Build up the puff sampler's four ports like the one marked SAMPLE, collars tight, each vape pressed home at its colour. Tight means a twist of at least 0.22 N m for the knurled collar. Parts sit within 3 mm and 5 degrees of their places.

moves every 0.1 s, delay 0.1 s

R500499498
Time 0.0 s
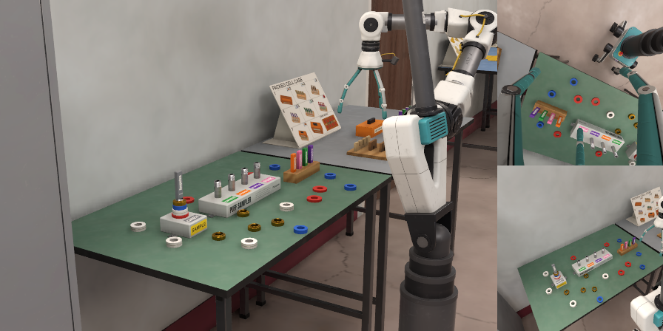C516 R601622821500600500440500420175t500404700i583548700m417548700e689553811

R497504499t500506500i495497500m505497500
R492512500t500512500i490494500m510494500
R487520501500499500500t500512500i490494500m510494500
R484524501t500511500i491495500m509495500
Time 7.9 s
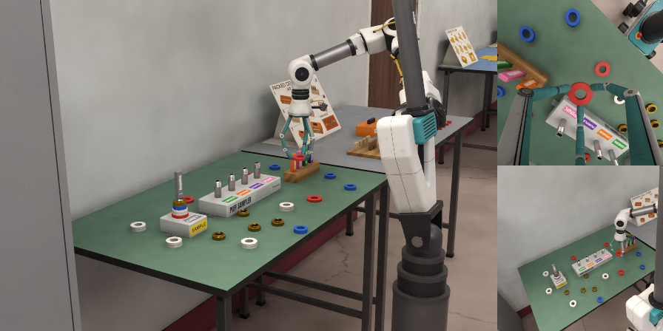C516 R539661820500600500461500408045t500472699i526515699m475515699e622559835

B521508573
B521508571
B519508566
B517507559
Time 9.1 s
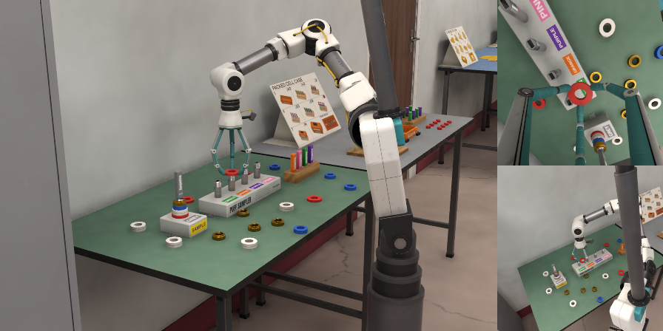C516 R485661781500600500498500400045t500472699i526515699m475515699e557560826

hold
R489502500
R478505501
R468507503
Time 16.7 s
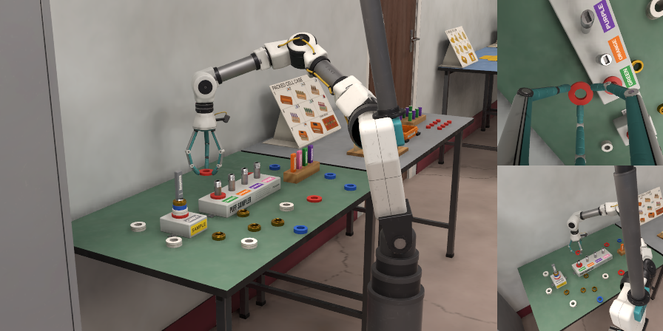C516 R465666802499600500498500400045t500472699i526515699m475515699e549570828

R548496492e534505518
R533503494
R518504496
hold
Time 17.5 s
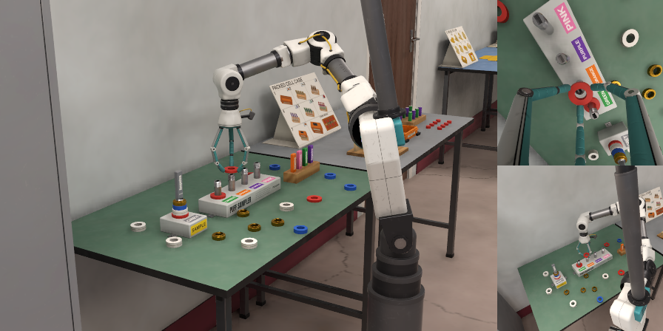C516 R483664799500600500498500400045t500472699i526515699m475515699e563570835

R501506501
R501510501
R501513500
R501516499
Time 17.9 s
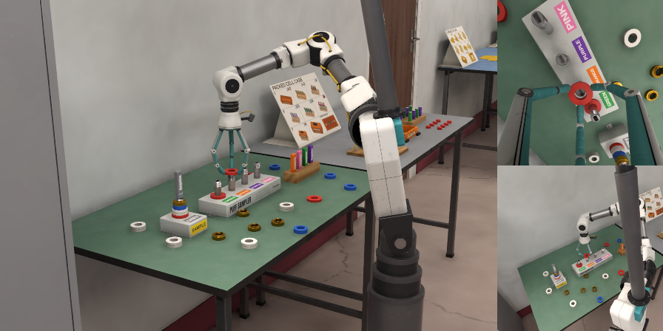C516 R484667800500600500498500400045t500472699i526515699m475515699e562570835

R501520499
R501525499
R500528499
R501527499
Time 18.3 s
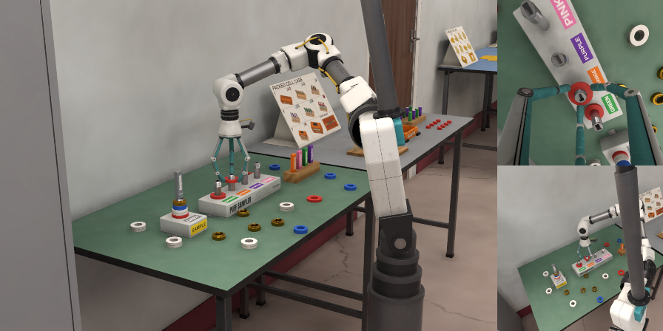C516 R483674800500600500498500400045t500472699i526515699m475514699e561572835

R501521499
R501512499
hold
hold
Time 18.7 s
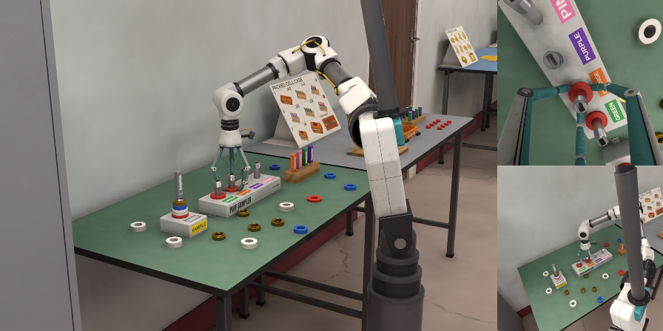C516 R483681800500600500498500400045t500472699i526515699m475514699e558574835

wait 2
Rt500507499i489494498m510494498
R501498499t500502499i496498499m503498499
Rt500499500i501500500m499500500
Rt500499500i501501500m499501500
Rt500498500i502501500m499501500
Rt500498500i502501500m498501500
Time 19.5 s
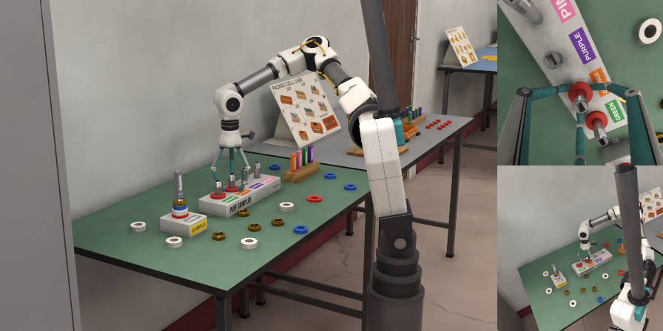C516 R483681800500600500498500400049t500470699i528516699m474515699e558574835

R501497499t500495500i505503500m495503500
R501493499t500491500i507504500m492505500e502504503
R501481500m493504500
R502468504
R504455515
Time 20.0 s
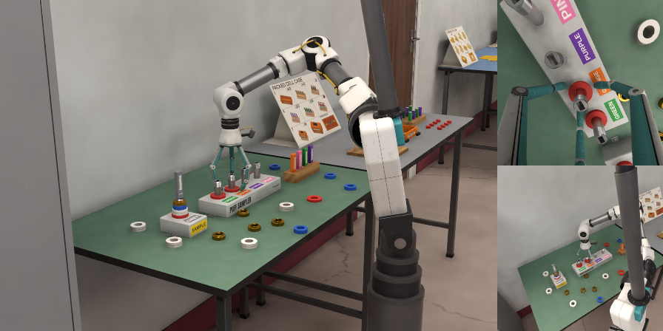C516 R484679800500600500498500400066t500461699i534520699m466520699e559574836

R507450528t500499501
R511457543
R514470555e534517517
R515486563
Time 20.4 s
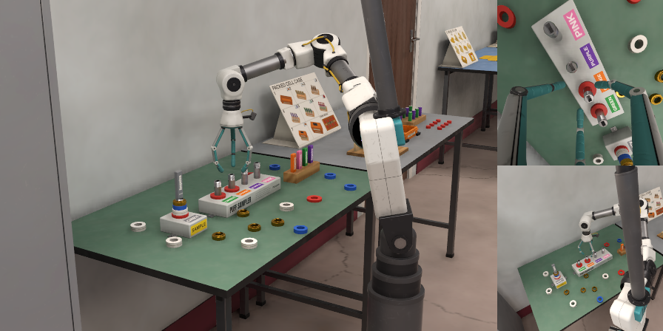C516 R485665808499600500498500400069t500459700i535520699m465520699e568572838

R516497567
R516504567
R516507567
R516511566
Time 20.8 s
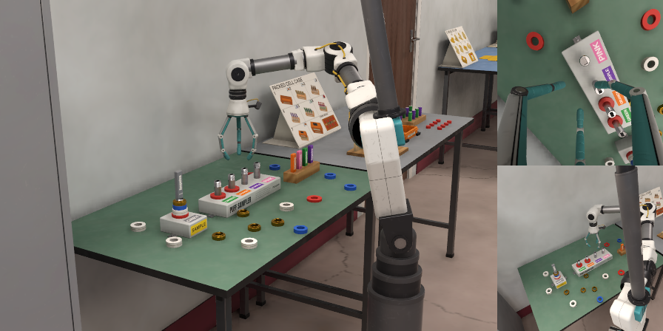C516 R490662830500600499498499400069t500459700i535520699m465520699e579581844

R516513566e514525509
R516518564e511526508
R515524562
R514535556
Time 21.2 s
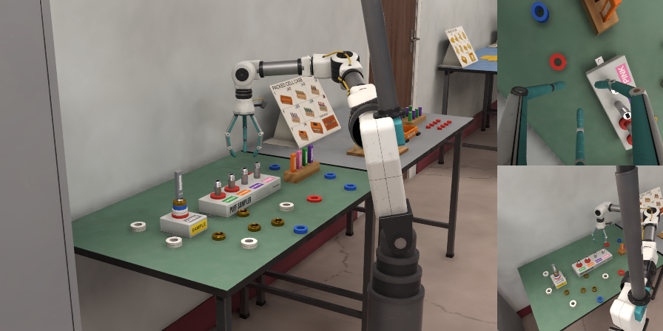C516 R495667853500600499498499400069t500459700i535520699m465520699e585589847

R512543547
R509546533
R506541519
R503527508
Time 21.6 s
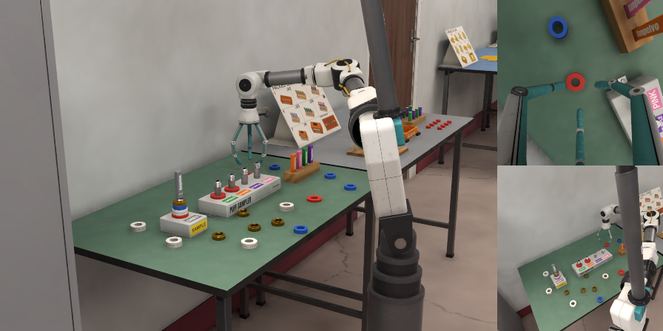C516 R499680870500600499498499400069t500459700i535520699m465520699e586596848

hold
hold
hold
hold
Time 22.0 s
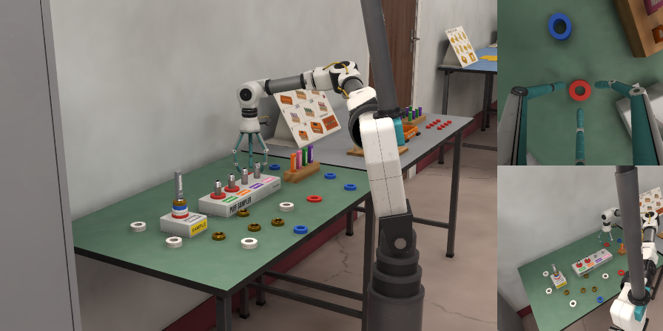C516 R500688873500600500498500400069t500459700i535520699m465520699e585597849

R501507498t500503500i498499501m502499501
R501514498t500505500i496498501m504498501
R501516498t500505500i496498500
R501511498t500505500i495497500m505497500
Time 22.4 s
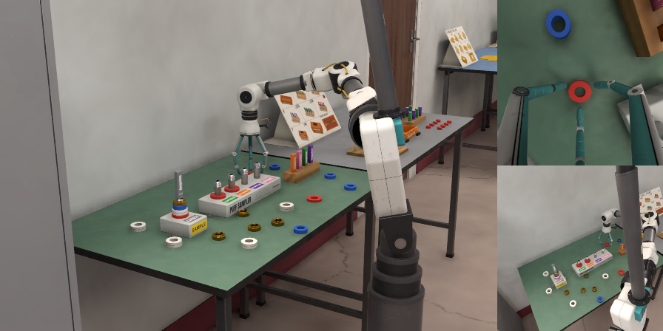C516 R499691873500600500498500400062t500463700i533519700m467519700e585598849

Rt500506500i495497500m505497500
Rt500506500m505497500
Rt500506500i495497500m505497500
Rt500506500i495497500m505497500
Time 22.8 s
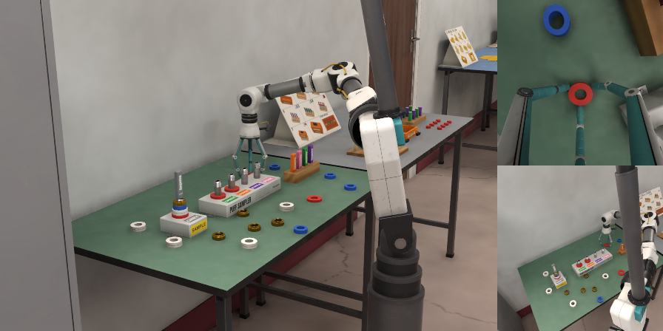C516 R499693872500600500498500400050t500469700i528516700m472516700e584598849

Rt500502499i498499499m502499499
Rt500505498i493496498m508496498
Rt500509497i488493496m513492496
Rt500512497i485491496m516491496
Rm515491496
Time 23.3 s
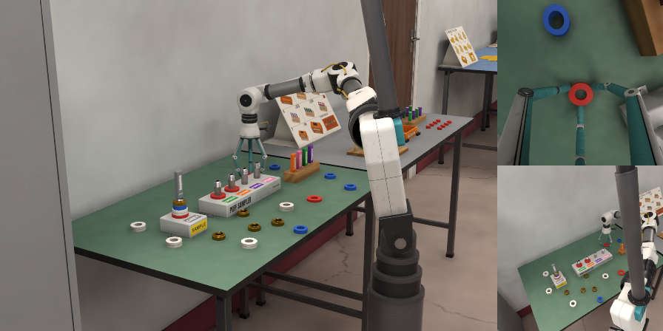C516 R499693872500600500498500400047t500472699i526516699m473516699e584598849

hold
R501492499
R501479499
R501462496
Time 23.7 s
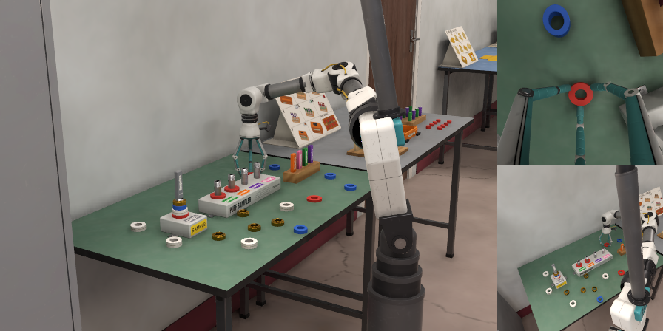C516 R499692873500600500498500400046t500472699i526515699m474515699e584598849

R502446492e507492499
R504438486e509492499
R505436479e508492499
R506441476e506489498
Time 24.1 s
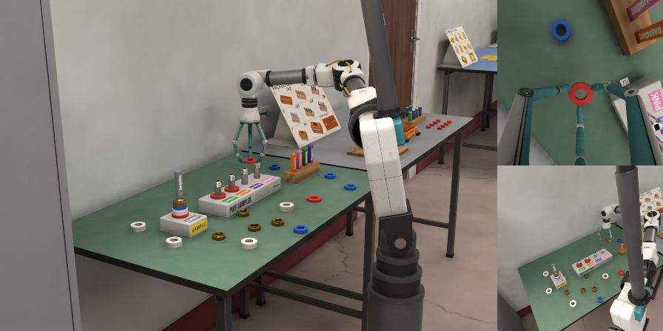C516 R500675870499600500498500400046t500472699i526515699m474515699e587596849

R505450476
R504464482
R503480489
R502491495
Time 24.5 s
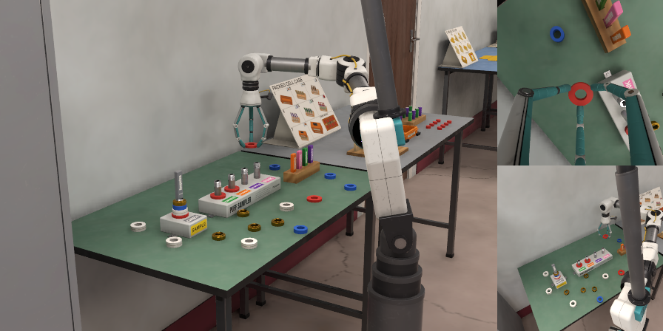C516 R501660863500600500498500400046t500472699i526515699m474515699e590593848

hold
hold
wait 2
R503498499
R504498499
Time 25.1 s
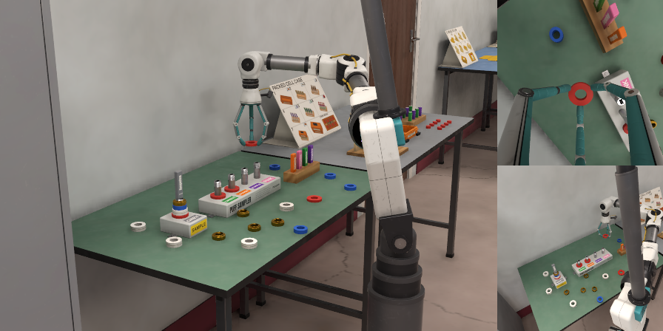C516 R501659863500600500498500400046t500472699i526515699m474515699e590592848

R506498499500501500500
R507499499500502500500
R509499498e506504501
R510499498500502500500e507504501
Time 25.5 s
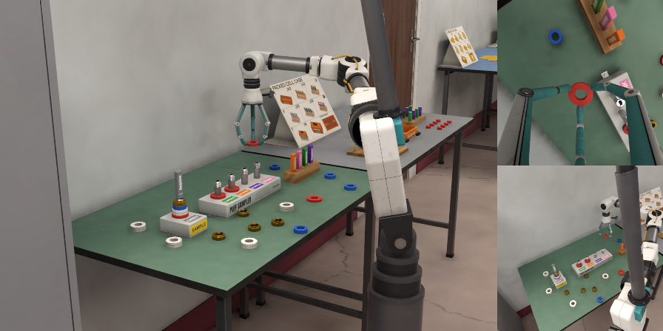C516 R502659863500600500496500400046t500472699i526515699m474515699e591593848

R512499497500503500500e508504501
R512500497500503500500e509505501
R513501496500503500500e510507501
R513501495500503500500e510508501
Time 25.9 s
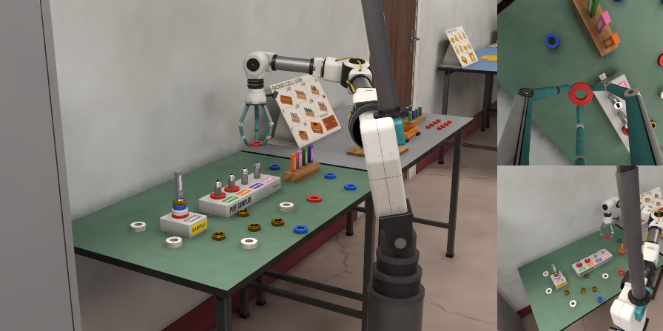C516 R506659862500600500493500400046t500472699i526515699m474515699e594595848

R513502494e510509501
R512502492500502499500e510510501
R511503491500502499500e509510501
R510504488500502499500e508510501
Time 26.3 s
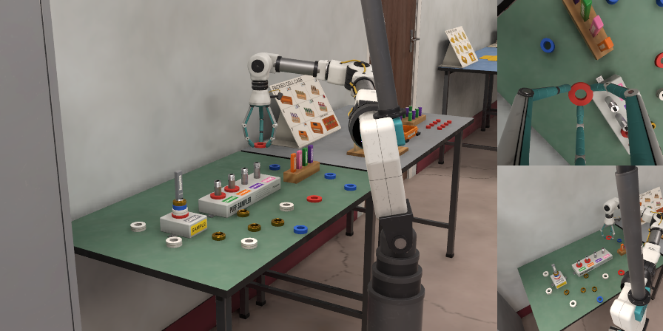C516 R509660861500600500490500400046t500472699i526515699m474515699e598598849

R509505484500502500500e507510501
R508506480e507512501
R505505478e503518502
R502504478e497524503
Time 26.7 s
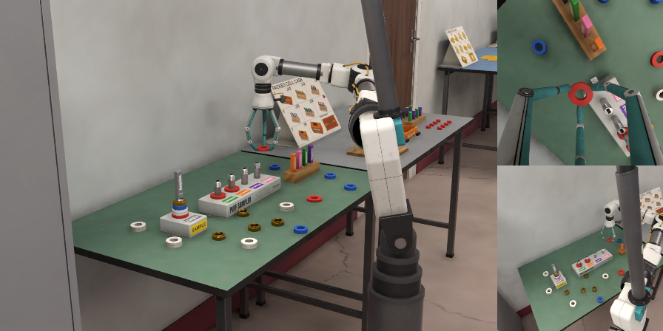C516 R512662856500600500488500401046t500472699i526515699m474515699e601600849

R498503478500499500500e493525503
R497501478e490523503
R495500478500498499500
R494498478
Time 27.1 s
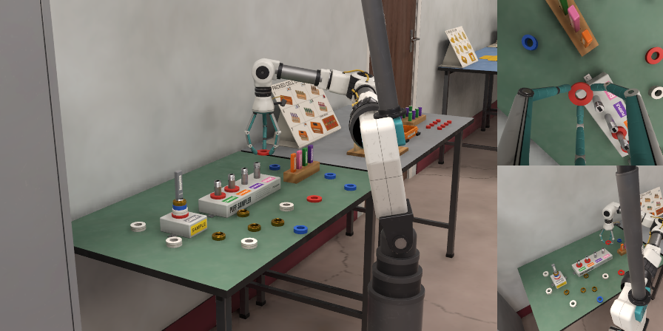C516 R512664849500600500489500401046t500472699i526515699m474515699e600607850

R494497479500497500500
R494496479500497500500
R494495480500497500500e488508501
R493494481500497500500e489503501
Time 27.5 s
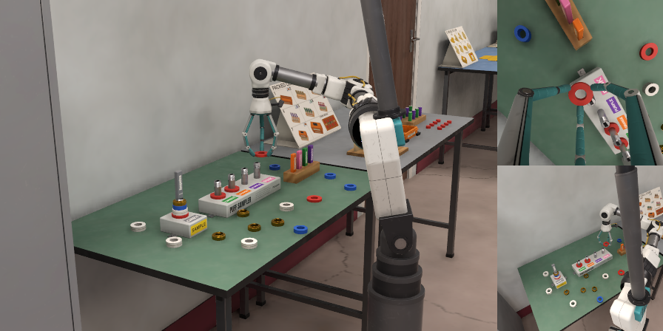C516 R509663842500600500492500400046t500472699i526515699m474515699e595613850

R494493483e491500501
R494493484500498500500e490500501
R495494486500498500500
R495494488500498500500
